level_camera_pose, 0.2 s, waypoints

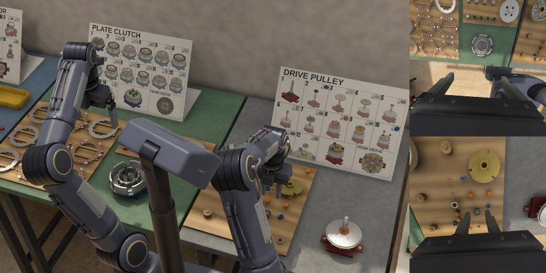R 120 1329 1119, 1 100 0, 92 -1 -38, 34. L -374 1076 1199, 0 100 0, 93 0 -37, 110. Base. Camera 1432, -4 70 72, 100 6 0
R530832530501600500592499462034 L407769550500600500593500463110 B500500500

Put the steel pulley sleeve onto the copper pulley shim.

R521837535500600500592500462034
